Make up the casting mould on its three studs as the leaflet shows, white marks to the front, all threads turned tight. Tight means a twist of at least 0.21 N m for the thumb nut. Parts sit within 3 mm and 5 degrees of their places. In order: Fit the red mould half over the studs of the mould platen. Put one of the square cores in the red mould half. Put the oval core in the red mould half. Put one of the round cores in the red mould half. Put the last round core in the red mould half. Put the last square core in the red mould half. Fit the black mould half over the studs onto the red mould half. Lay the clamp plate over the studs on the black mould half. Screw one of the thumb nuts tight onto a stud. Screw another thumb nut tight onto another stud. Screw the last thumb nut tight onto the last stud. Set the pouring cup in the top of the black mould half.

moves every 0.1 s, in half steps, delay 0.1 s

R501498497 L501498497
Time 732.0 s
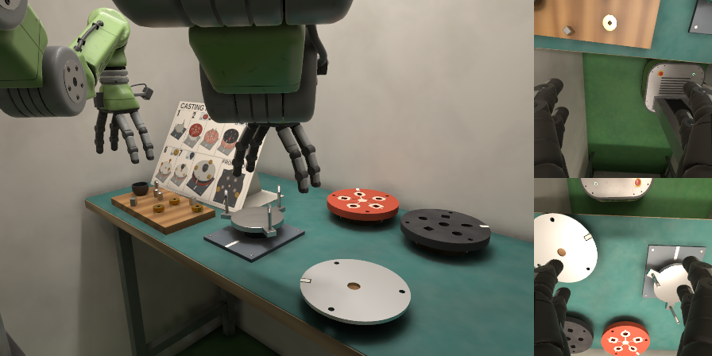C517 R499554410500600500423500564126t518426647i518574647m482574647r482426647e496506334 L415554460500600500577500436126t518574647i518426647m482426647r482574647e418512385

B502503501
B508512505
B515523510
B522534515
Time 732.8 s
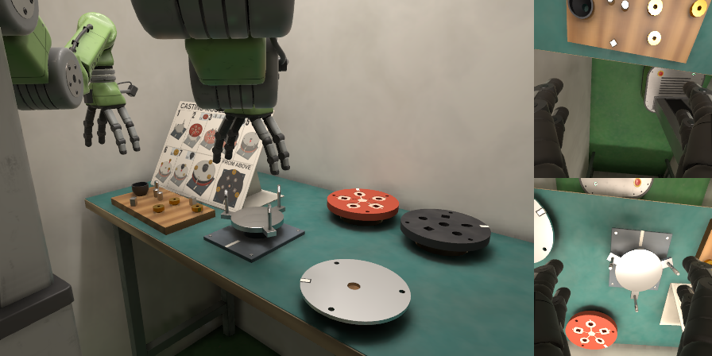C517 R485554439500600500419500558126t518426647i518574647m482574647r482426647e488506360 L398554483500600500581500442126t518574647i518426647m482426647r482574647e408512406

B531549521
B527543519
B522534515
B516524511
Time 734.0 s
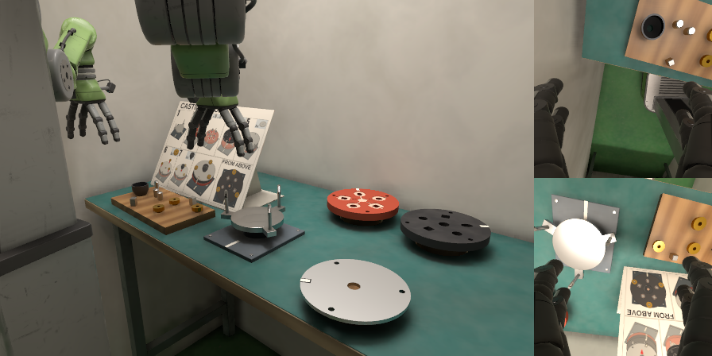C517 R468554469500600500415500552126t518426647i518574647m482574647r482426647e475506394 L377554506500600500585500448126t518574647i518426647m482426647r482574647e391511433

hold
hold
hold
Rt500498499i500502499m500502499r500498499
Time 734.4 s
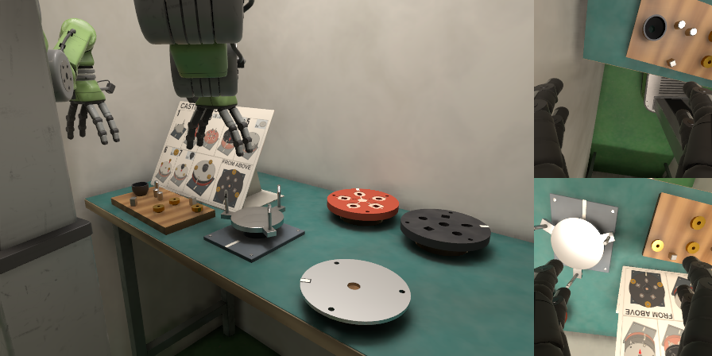C517 R468554469500600500415500552126t518426647i518574647m482574647r482426647e475506394 L377554506500600500585500448126t518574647i518426647m482426647r482574647e391511433

Rt500491495i500509495m500509495r500491495
Rt500482488i500519489m500519489r500481489
Rt500477484i500524485m500524485r500476485
Rt500481485i500520486m500520486r500480486
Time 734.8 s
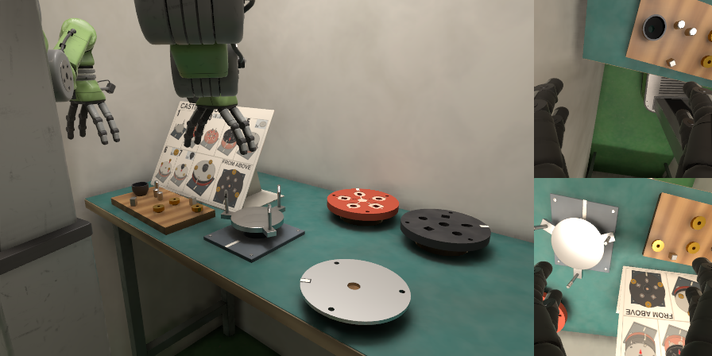C517 R468554469500600500415500552126t518413639i518586640m482586640r482414640e475506394 L377554506500600500585500448126t518574647i518426647m482426647r482574647e391511433

Rt500490491i500512491m500512491r500488491
hold
hold
hold
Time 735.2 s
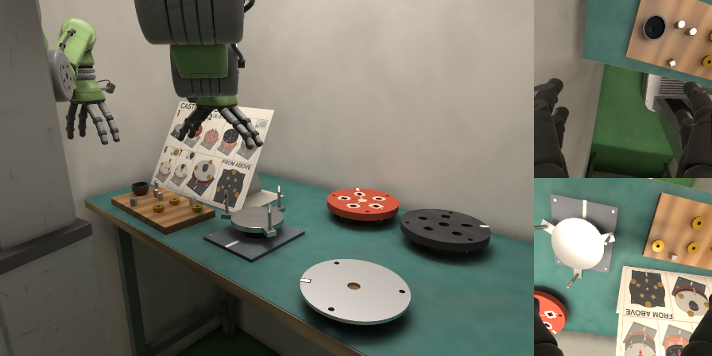C517 R468554469500600500415500552126t518399627i518602629m482602629r482398629e475506394 L377554506500600500585500448126t518574647i518426647m482426647r482574647e391511433

hold
hold
hold
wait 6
R525508500500510500500 L508508493500510500500t500494500i500506500m500506500r500494500
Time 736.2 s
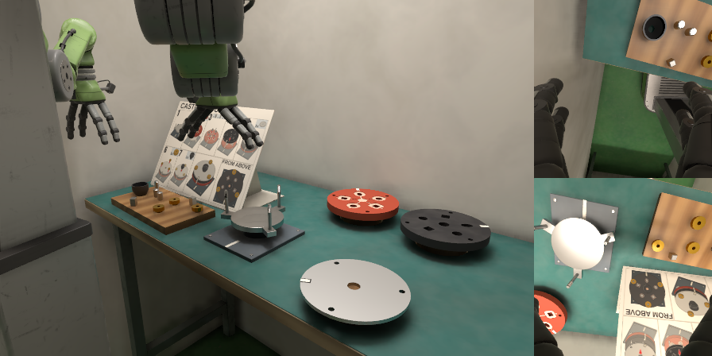C517 R468554469500600500415500552126t518399627i518602629m482602629r482398629e475506394 L377554506500600500585500448126t518574647i518426647m482426647r482574647e391511433

R556520504500520500500 L515518489500520500500t500489500i500511500m500511500r500489500
R588532508500530500500 L515520489500520500500t500489500i500512500m500512500r500488500
R612538511500538500500 L514516491500518500500t500491500i500511500m500511500r500489500
R623542512502544499500 L512514492500516500500t500494500i500511500m500511500r500489500
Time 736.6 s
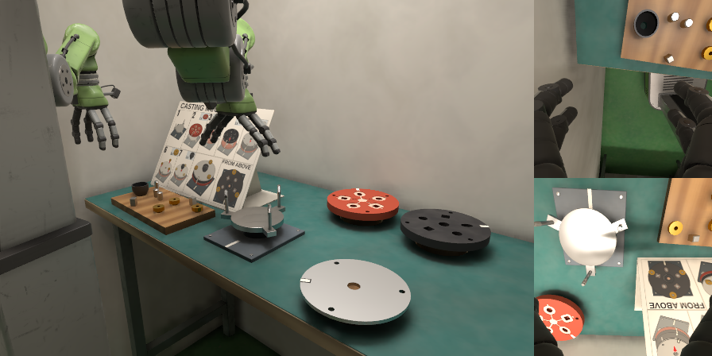C517 R482559471500600499425500566126t518399627i518602629m482602629r482398629e477508395 L379558505500600500578500438109t518562647i518438647m482438647r482562647e391513431

R627546511501544497500 L512516492500516500500t500495500i500511500m500511500r500489500
R627546511501544497500 L512516490500516500500t500495500i500511500m500511500r500489500
R626544513501546497500 L512514490502516499500t500493500i500511500m500511500r500489500
R626544513501546497500 L510514491502514499500t500492500i500511500m500511500r500489500
